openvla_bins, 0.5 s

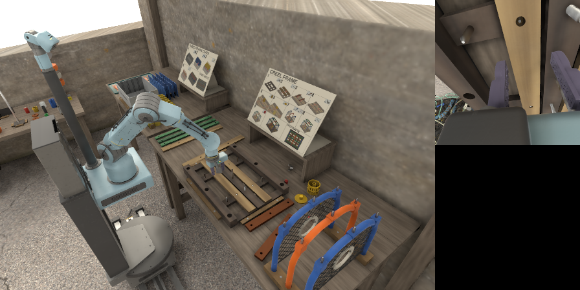R -18 137 1310, 8 81 59, 84 -38 40, 47. Base. Camera 950, -8 -80 -60

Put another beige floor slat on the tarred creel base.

107 75 172 133 176 164 178 128 128 128
